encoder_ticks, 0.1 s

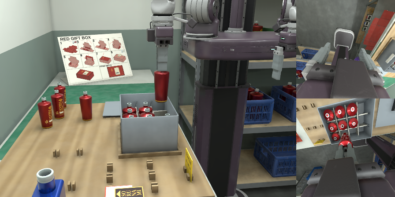R joints 41 -2 36 116 -1 30 50, 271 -373 1090, 0 -1 -100, -100 0 0, 15. L joints -31 35 -12 130 0 27 32, 351 13 1072, 0 0 -100, 0 -100 0, 94. Torso joints 837. Base. Camera 1105 -513 1277, -94 11 -33, 12 99 0
2513,2029,2455,3366,2039,2388,2618,15,1692,2450,1909,3529,2045,2351,2407,94,837,0,0,2048

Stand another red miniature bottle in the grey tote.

2492,2026,2456,3370,2051,2388,2629,0,1693,2450,1909,3529,2045,2351,2406,94,837,0,0,2048
